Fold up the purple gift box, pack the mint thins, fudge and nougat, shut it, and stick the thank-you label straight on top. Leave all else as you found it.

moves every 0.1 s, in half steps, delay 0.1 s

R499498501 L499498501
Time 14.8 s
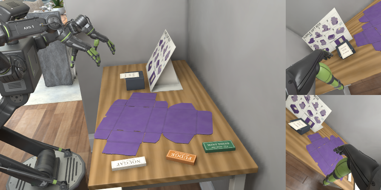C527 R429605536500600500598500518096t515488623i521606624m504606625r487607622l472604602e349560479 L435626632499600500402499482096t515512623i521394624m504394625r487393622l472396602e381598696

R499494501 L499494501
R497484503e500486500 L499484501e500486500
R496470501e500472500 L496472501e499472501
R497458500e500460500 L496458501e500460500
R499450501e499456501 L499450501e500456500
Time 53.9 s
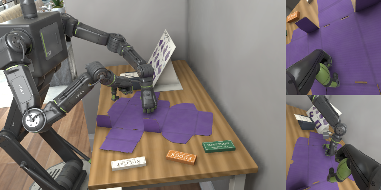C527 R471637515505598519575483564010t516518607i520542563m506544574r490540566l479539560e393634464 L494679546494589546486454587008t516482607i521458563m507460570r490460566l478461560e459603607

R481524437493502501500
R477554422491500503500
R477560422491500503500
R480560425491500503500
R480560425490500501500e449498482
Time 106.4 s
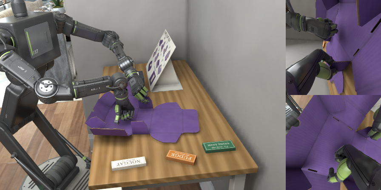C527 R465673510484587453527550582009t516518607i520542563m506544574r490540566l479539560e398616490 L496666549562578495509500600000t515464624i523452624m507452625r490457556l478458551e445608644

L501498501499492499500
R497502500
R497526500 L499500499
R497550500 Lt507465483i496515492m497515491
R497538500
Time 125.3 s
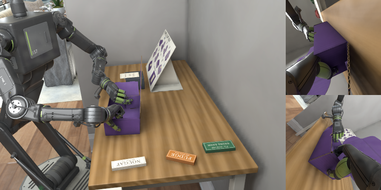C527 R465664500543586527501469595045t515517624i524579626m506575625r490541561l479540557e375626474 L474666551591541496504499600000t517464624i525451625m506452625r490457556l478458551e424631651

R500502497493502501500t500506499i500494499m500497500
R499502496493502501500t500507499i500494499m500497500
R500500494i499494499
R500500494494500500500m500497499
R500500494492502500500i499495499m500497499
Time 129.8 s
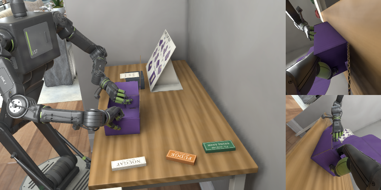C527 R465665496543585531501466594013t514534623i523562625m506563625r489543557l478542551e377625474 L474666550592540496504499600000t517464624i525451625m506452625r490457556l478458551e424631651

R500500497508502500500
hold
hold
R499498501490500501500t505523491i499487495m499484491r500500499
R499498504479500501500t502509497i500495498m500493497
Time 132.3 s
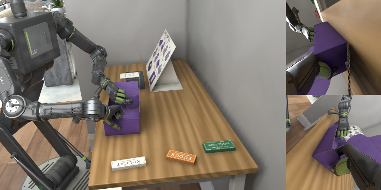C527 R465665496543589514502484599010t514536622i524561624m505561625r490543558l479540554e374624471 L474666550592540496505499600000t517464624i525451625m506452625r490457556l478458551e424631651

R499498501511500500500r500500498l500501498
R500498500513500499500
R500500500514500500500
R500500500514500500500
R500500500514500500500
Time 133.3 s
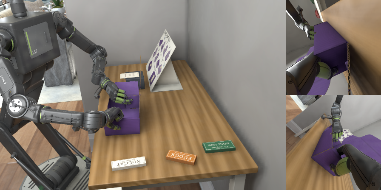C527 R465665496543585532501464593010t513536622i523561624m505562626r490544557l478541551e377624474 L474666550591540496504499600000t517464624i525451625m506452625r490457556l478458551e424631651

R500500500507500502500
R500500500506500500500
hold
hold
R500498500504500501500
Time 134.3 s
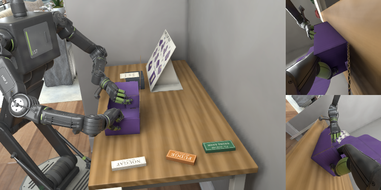C527 R465665495542582538501458591009t514537622i523561624m507563626r490543557l478542551e378624475 L474666550591540496504499600000t517464624i525451625m506452625r490457556l478458551e424631651

R499498501
Rt508526488i498484494m498480489
R499498501503500500500 Li493516492m498515490
hold
hold
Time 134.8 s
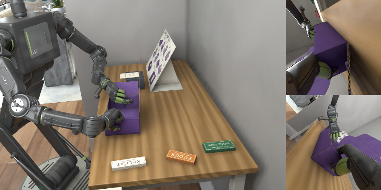C527 R465665495543581539502456590008t514538621i523561625m508563626r490543556l478542550e378624475 L474666550592540496505499600000t517463624i524451625m506452626r490457556l478458551e424631651

R500498506487498501500t504514495i499492497m498489495
R500496511473498501500t499500500i499500500m499500500
R500496514469500499500t500498500i500502500m500502500
R498498516469500499500
R498500513473500501500t500501499
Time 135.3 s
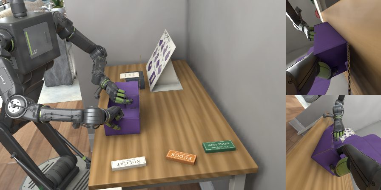C527 R465665496543587524501473596015t513534622i523563625m508564626r490543556l478542550e376624473 L474666550591540496505499600000t516463624i524451625m506452626r490457556l478458551e424631651

R498498510480500500500
R500498506t501504499
R501498504497498500500t502498502i500501500m498497499r500497510l501497508
Rt502502501i500498500m498495498r500497509
R500498503500500500500t502508499i500496499m498493497r500499505l501499505
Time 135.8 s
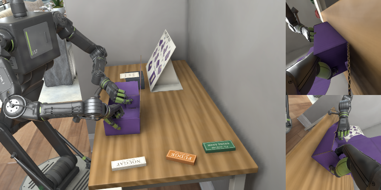C527 R465665497542590513501485599019t514530624i523565625m507564626r490541561l478540554e374624472 L474666550592540496504499600000t516463624i524451625m506452626r490457556l478458551e424631651

Rt501512497i499495499r500501498l500501498
Rt501508498i500497499m500497499l501501497
Rt501506499m500498500r500500497
Rt501504499i500499500r500500497l500501498
Rt501506499r500501498
Rt502518494i499493498m499492497r500501500
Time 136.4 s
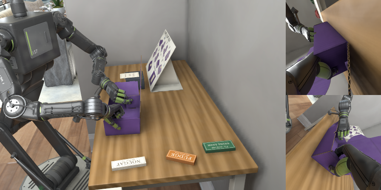C527 R465665497542590513501485599016t514531624i524563625m507562625r490541559l479541554e374624472 L474666550592540496504499600000t516463624i524451625m506452626r490457556l478458551e424631651

Rt503530487i498487495m499486494r500501500
R500500503t504535483i498484494m499484492r500501499l500500499
Rt505534484m499484493r500501498
Rm499485493r500501498l500501498
R499498504503500500500r500500498
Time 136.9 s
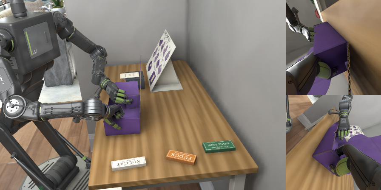C527 R465665497542590513501485599008t513535623i524558624m506559625r490543558l478541552e374624471 L474666550592540496505499600000t516463624i524451625m506452626r490457556l478458551e424631651

R499498504506500500500
R499498504507500502500
R500498503508498500500
R500498503510498499500
R500498503511500500500
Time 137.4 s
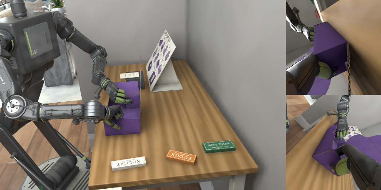C527 R465665496543589518501480598008t513536622i524559624m506559625r490543557l478542551e374624472 L474666550592540496505499600000t516463624i524451625m506452626r490457556l478458551e424631651

R500498503514500500500
R499498501516500499500
R499498501516500499500
R500498500514500500500
R501498501513500502500
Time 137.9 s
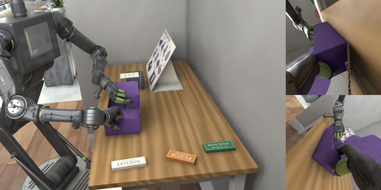C527 R465665496543586528501469595008t512536622i524559624m506560626r490543557l478542551e375625473 L474666550592540496504499600000t516463624i524451625m506452626r490457556l478458551e424631651

R500498500511500500500i497487495m499483491
R500498500511500500500
R500498500508500500500
R499498501506500500500
R499498501
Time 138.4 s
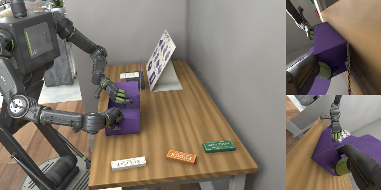C527 R465665496543584534501462592007t512537622i523559624m508560626r490543557l478542551e377625474 L474666550592540496504499600000t516463624i524451625m506452626r490457556l478458551e424631651

Lt500465482i495515492m498516489
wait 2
R500502503
R500506503499500501500
R499512504496500501500
R499516504493500501500
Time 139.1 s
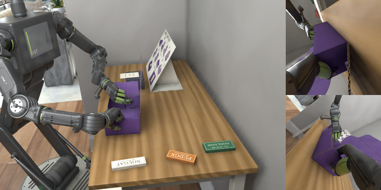C527 R465665496543584534501462593006t512538622i523559624m508560626r490543557l478542551e377625475 L474666550591540497504499600000t516463624i524451625m506452626r490457556l478458551e424631651

R497522506491500503500
R497526506491500503500 L501508504
R496532507491498503500t506527486i498488494m497484490r499500498
R496536507490498504500 L501510504
R496538507489500505500
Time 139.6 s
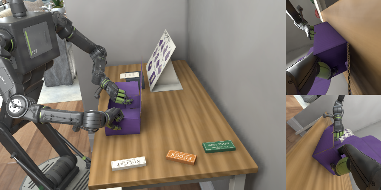C527 R466666495545585528500468595002t513540621i522557624m507558626r490544557l478542551e376625474 L474666551591541497504499600000t516463624i524451625m506452626r490457556l478458551e424631651

R494542508487500507500
R496542510489500508500
R494544508490498507500
R494546508
hold
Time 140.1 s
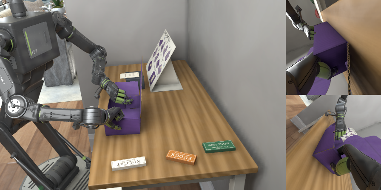C527 R466666495545586523500474597002t514540621i522557624m507559626r490544556l478542551e376625473 L474666551591541497504499600000t516463624i524451625m506452626r490457556l478458551e424631651

R494546508494500508500
hold
hold
R494546508493498507500
hold
R494546508490500507500
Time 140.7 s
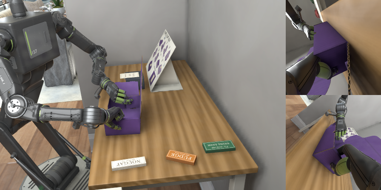C527 R466666495545586522500475597003t514540621i522557624m507559626r490544556l478542551e376625473 L474666551591541497504499600000t516463624i524451625m506452626r490457556l478458551e424631651

R496546510490500507500
R494546508490498507500
R494548508489498508500
L501512504
R494546508490500507500
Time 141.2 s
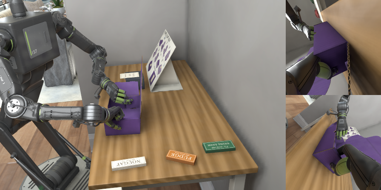C527 R466666495545587518501479598003t514540621i522557624m507559625r491543555l478542551e375624473 L474666551591541497504499600000t516463624i524451625m506452626r490457556l478458551e424631651

R494546508490500507500
R494548508
hold
hold
R494548508493498507500
R494546508491498508500
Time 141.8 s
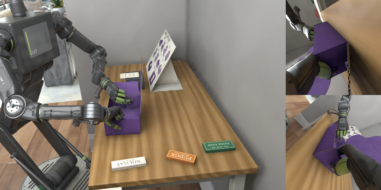C527 R466666495545588516501481598003t514540621i522557623m507558625r490543554l478542551e375625473 L474666551591541497504499600000t516463624i524451625m506452626r490457556l478458551e424631651

R494546508490498507500
R494546508490500507500
R494548508490500507500
R494546508490498507500
hold
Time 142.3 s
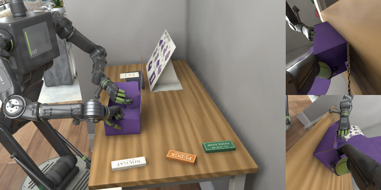C527 R466666496545588512501486599003t514539621i522557623m507558625r490543554l478542551e374624472 L474666551591541497504499600000t516463624i524451625m506452626r490457556l478458551e424631651

hold
R494548506
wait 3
R494538508496500510500t502514495i500494498m499492496r500500501
R494530511t500499500i500499500m500499500r500500501
R493522513497500511500t500498500i500502500m500502500r500500501
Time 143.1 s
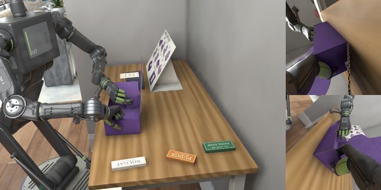C527 R466666496544589511501487599004t513538622i522557623m507558625r490543553l478542551e375624472 L474666551591541497504499600000t516463624i524451625m506452626r490457556l478458551e424631651

R493514513r500500501
R494506511498498507500
R494500508i500501500m500501500 Lt504465482i494516492
R496500507500500503500t503506499 L501510507
R497500506500500503500t504508498
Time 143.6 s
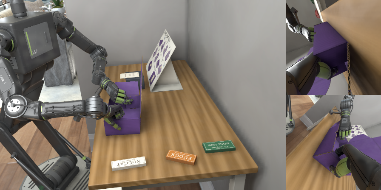C527 R465666497540591510501488599014t511531623i522560624m507560625r490543554l478542551e375624472 L474666550591541496504499600000t516463624i524451625m506452626r490457556l478458551e424631651

Rt505509498
Rt504502501i501504502m499499500r500497511l501497508
Rt504506500i501502501m499496499r500497510l501497507
Rt504511498i500498500m499494498r500499505l501499503
Rt503512497i500497499m500495498r499501498l501501498
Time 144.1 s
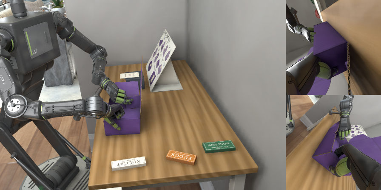C527 R465665498540591510501488599016t513530624i523562625m506560625r490540562l479539557e375624472 L474666550591540496504499600000t517463624i524451625m506452626r490457556l478458551e424631651

Rt502508498i500499500m500498499
Rt502514496i500499499m500496498r500501497l500500498
Rt504525490i499493497m500491495l500501498
Rt506535484i498487495m499486493r500501498
Rt506534484i499490496r500501498l500501498
